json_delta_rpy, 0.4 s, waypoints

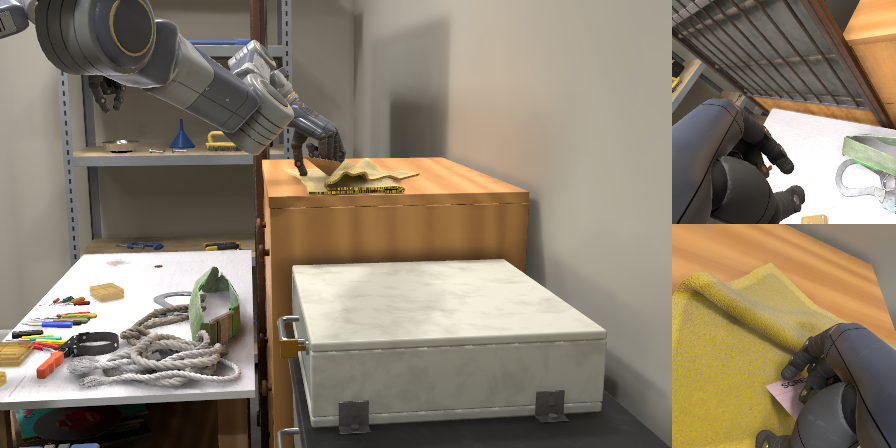R 666 -49 1066, 16 8 -98, 47 -89 1, 31, tips 15 15 124, 15 80 125, 6 43 74, -10 40 66, -21 39 60. L 511 390 1186, 14 1 -99, -99 -9 -14, 4, tips 15 -33 124, 16 -60 125, 6 -43 75, -10 -40 66, -21 -39 60. Camera -420 -944 1236, 77 61 -19, 62 -79 0

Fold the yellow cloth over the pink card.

{"right": {"position": {"x": 1.8, "y": -4.2, "z": -7.2}, "rotation": {"roll": -0.3, "pitch": 0.3, "yaw": 0.1}, "grip": 0.53, "thumb": {"thumb_x": 0.3, "thumb_y": -14.9, "thumb_z": 0.6}, "index": {"index_x": -0.3, "index_y": 12.5, "index_z": 0.8}, "middle": {"middle_x": 0.0, "middle_y": 0.0, "middle_z": 0.1}, "ring": {"ring_x": 0.0, "ring_y": 0.0, "ring_z": 0.1}, "little": {"little_x": 0.6, "little_y": 0.0, "little_z": -0.4}}, "left": {"position": {"x": 0.5, "y": 0.4, "z": -0.1}, "thumb": {"thumb_x": 0.0, "thumb_y": 0.2, "thumb_z": 0.0}, "index": {"index_x": -0.3, "index_y": -0.5, "index_z": 0.0}, "middle": {"middle_x": -0.1, "middle_y": -0.1, "middle_z": -0.7}, "ring": {"ring_x": 0.0, "ring_y": 0.1, "ring_z": -0.1}, "little": {"little_x": -0.6, "little_y": 0.1, "little_z": 0.0}}}
